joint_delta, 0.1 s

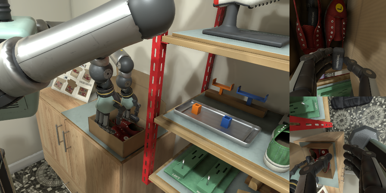R joints 120 25 -114 143 -63 -3 -1, 365 -86 298, 19 8 -98, -89 -41 -20, 28, tips 0 -24 144, 23 22 147, 0 22 146, -23 22 146. L joints 94 27 -116 106 -69 -20 12, 533 155 160, 27 12 -96, 88 39 29, 27, tips 0 23 144, 23 -21 146, 0 -21 146, -23 -22 146. Torso joints 859. Base. Camera 199 -739 755, 36 82 -44, 92 -38 6

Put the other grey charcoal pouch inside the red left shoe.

R500500500500500499500501t500500500i500499499m500500500r500500500 L498497493495509498498485t500491497i500506498m500505499r500504498 B500500500
